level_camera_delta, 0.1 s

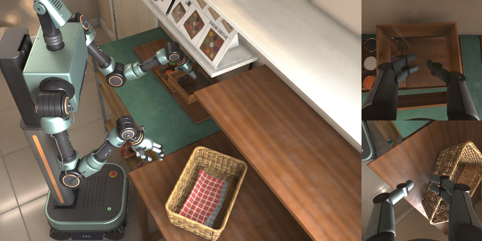R -75 1311 925, 42 90 8, 90 -43 2, 33, tips 0 -26 145, 12 25 147, -12 25 146. L 105 1337 1461, 47 85 23, 45 0 -89, 15, tips 0 16 145, 12 -18 147, -12 -14 145. Base. Camera 1484, 2 76 65, 100 -3 0

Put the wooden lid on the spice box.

R500500500500500500501t500500500i500500500m500500500 L486499520500500500485t500482492i500519493m500511496
